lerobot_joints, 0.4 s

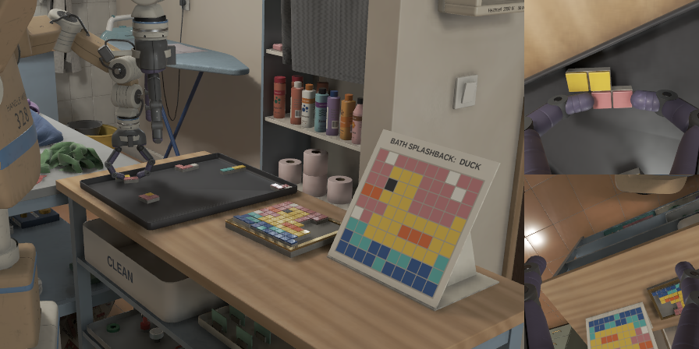R joints 155 29 -126 107 -77 51 66, 336 -268 357, 0 0 -100, 0 100 0, 126, tips 0 -74 146, 0 74 147. L joints 97 66 -123 100 -62 -2 -54, 327 463 13, 0 0 -100, 100 6 0, 33, tips 0 25 130, 0 -24 131. Torso joints 520. Base. Camera 234 -1540 688, 21 92 -32, 97 -22 1
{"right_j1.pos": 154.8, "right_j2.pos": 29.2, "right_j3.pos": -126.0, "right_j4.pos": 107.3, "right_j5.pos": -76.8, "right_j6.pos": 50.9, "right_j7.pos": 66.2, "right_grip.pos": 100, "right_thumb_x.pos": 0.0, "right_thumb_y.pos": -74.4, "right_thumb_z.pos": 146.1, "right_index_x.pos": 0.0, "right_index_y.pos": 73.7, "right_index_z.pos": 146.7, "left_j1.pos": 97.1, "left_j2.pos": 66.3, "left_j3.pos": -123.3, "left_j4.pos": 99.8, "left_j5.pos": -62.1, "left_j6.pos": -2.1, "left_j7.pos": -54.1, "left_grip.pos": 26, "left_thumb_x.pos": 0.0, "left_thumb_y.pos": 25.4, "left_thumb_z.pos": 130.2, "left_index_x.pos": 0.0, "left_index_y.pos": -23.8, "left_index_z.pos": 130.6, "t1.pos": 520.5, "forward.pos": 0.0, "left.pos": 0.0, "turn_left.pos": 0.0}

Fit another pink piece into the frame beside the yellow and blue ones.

{"right_j1.pos": 154.8, "right_j2.pos": 29.2, "right_j3.pos": -126.0, "right_j4.pos": 107.4, "right_j5.pos": -76.8, "right_j6.pos": 50.9, "right_j7.pos": 66.2, "right_grip.pos": 100, "right_thumb_x.pos": 0.0, "right_thumb_y.pos": -74.4, "right_thumb_z.pos": 146.1, "right_index_x.pos": 0.0, "right_index_y.pos": 73.6, "right_index_z.pos": 146.8, "left_j1.pos": 101.0, "left_j2.pos": 68.2, "left_j3.pos": -120.1, "left_j4.pos": 102.6, "left_j5.pos": -68.6, "left_j6.pos": -0.9, "left_j7.pos": -41.2, "left_grip.pos": 14, "left_thumb_x.pos": 0.0, "left_thumb_y.pos": 19.6, "left_thumb_z.pos": 127.9, "left_index_x.pos": 0.0, "left_index_y.pos": -14.8, "left_index_z.pos": 127.5, "t1.pos": 520.5, "forward.pos": 0.0, "left.pos": 0.0, "turn_left.pos": 0.0}
